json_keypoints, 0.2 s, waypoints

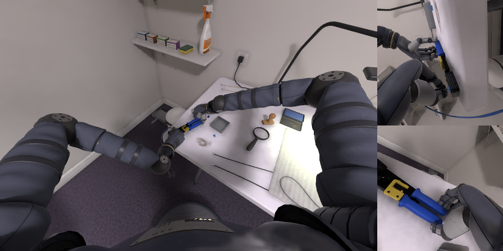R 599 -118 760, 0 0 -100, 87 50 0, 38, tips 15 22 124, 20 76 125, 4 76 126, -12 69 122, -28 70 109. L 509 39 777, 84 31 -44, -38 92 -8, 0, tips 15 -39 124, 16 -52 126, 6 -45 63, -10 -43 56, -22 -42 51. Base. Head -6 52. Camera 125 -7 1319, 62 -6 -78, -10 -100 0
{"right": {"points": [598.7, -117.4, 879.9, 573.5, -132.3, 759.9, 623.9, -103.1, 759.8], "thumb": [14.9, 22.3, 124.0], "index": [20.2, 75.5, 125.2], "middle": [3.6, 75.5, 125.5], "ring": [-12.3, 68.5, 121.9], "little": [-27.7, 70.3, 109.2]}, "left": {"points": [407.7, 2.0, 829.8, 504.8, 48.4, 775.9, 512.4, 29.9, 777.5], "thumb": [15.3, -39.4, 124.3], "index": [16.5, -52.0, 125.8], "middle": [6.4, -45.1, 63.1], "ring": [-10.3, -42.5, 56.4], "little": [-22.3, -41.9, 51.4]}, "base": [0.0, 0.0, 0.000], "head": [-0.099, 0.901]}

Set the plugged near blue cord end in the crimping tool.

{"right": {"points": [594.7, -119.5, 879.7, 575.8, -130.6, 759.7, 613.4, -108.9, 759.7], "thumb": [17.4, 42.3, 118.5], "index": [20.2, 62.5, 122.7], "middle": [4.1, 67.5, 123.5], "ring": [-12.3, 68.1, 121.9], "little": [-27.6, 69.9, 109.2]}, "left": {"points": [407.7, 1.9, 829.8, 504.9, 48.3, 775.8, 512.5, 29.9, 777.4], "thumb": [16.8, -48.7, 121.3], "index": [18.1, -43.7, 122.9], "middle": [6.4, -45.1, 63.6], "ring": [-10.3, -42.6, 56.6], "little": [-21.9, -42.0, 51.5]}}
